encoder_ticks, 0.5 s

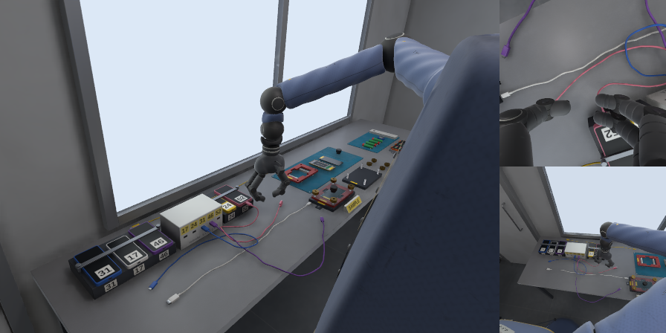R joints 103 56 -121 115 -69 -1 82, 647 -371 91, -2 1 -100, 43 90 1, 36, tips 0 -30 159, 15 28 160, -15 29 160. Torso joints 745. Base. Camera 39 439 707, 59 -68 -44, -74 -67 4
3220,2689,671,3358,1265,2039,2979,36,0,-30,159,15,28,160,-15,29,160,745,0,0,2048

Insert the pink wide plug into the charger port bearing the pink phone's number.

3225,2697,678,3354,1258,2032,3023,36,0,-30,159,15,29,160,-15,29,160,745,0,0,2048
